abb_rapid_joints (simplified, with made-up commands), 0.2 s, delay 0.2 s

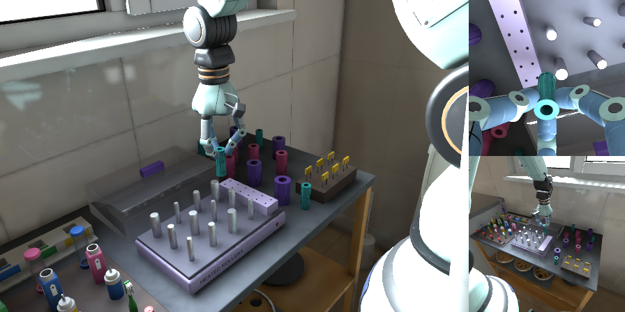R joints 1 24 111 0 37 -48, 447 -9 924, 0 0 -100, 68 73 0, 15, tips 0 -16 146, 14 8 146, -13 8 146. Torso joints 283. Base. Camera -95 445 1272, 66 -60 -46, -69 -72 -5
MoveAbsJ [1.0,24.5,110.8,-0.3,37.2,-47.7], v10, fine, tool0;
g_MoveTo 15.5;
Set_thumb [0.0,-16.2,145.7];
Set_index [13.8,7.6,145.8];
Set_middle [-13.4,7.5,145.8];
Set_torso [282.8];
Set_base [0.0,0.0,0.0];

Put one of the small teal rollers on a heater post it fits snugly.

MoveAbsJ [-10.7,24.6,109.1,-2.0,39.0,-34.8], v300, fine, tool0;
g_MoveTo 0.7;
Set_thumb [0.0,-1.6,138.2];
Set_index [-5.2,-2.9,134.2];
Set_middle [5.5,-3.0,134.2];
Set_base [-0.3,0.1,0.0];
